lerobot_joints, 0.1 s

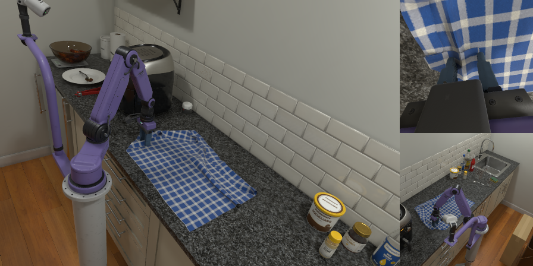R joints -52 33 25 129 1 26 19, 352 204 16, 0 1 -100, 0 -100 -1, 36. Camera -245 -765 809, 60 60 -53, 77 -62 16
{"j1.pos": -52.1, "j2.pos": 32.5, "j3.pos": 24.9, "j4.pos": 129.3, "j5.pos": 1.0, "j6.pos": 25.8, "j7.pos": 18.7, "grip.pos": 38}

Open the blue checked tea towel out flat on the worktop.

{"j1.pos": -51.4, "j2.pos": 32.6, "j3.pos": 24.6, "j4.pos": 130.1, "j5.pos": 3.0, "j6.pos": 25.0, "j7.pos": 16.2, "grip.pos": 38}
